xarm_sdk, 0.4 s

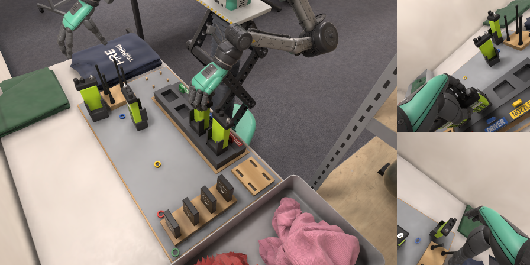R 572 21 286, 0 0 -100, 100 0 0, 96, tips 15 -12 123, 21 106 124, 4 106 125, -13 107 122, -28 104 102. L 346 336 183, -2 0 -100, -100 4 2, 31, tips 15 -22 124, 21 -69 126, 4 -68 125, -13 -68 122, -27 -65 110. Base. Camera 698 825 786, -35 -51 -79, -82 57 0
right.set_servo_cartesian([572.3, 20.7, 285.8, -180.0, 0.0, 90.0])
right.set_gripper_position(850)
right.move_thumb(14.9, -12.0, 123.1)
right.move_index(21.1, 105.6, 124.2)
right.move_middle(3.9, 106.3, 125.3)
right.move_ring(-12.6, 106.7, 121.6)
right.move_little(-28.2, 104.4, 102.2)
left.set_servo_cartesian([346.4, 336.5, 183.1, 178.9, -0.2, -92.2])
left.set_gripper_position(276)
left.move_thumb(15.5, -22.5, 124.5)
left.move_index(21.0, -68.9, 125.6)
left.move_middle(3.7, -68.4, 125.4)
left.move_ring(-12.6, -67.7, 122.0)
left.move_little(-27.1, -64.7, 109.7)
base.move(0.0, 0.0, 0.0)

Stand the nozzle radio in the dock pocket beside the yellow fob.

right.set_servo_cartesian([572.3, 20.7, 285.9, -180.0, 0.0, 90.0])
left.set_servo_cartesian([346.0, 335.7, 209.1, 178.9, -0.2, -92.2])
left.set_gripper_position(412)
left.move_thumb(15.4, -15.2, 124.4)
left.move_index(21.0, -77.5, 125.6)
left.move_middle(3.7, -77.0, 125.4)
left.move_ring(-12.6, -78.5, 122.0)
left.move_little(-27.2, -79.8, 109.7)
base.move(-0.1, 0.0, 0.0)
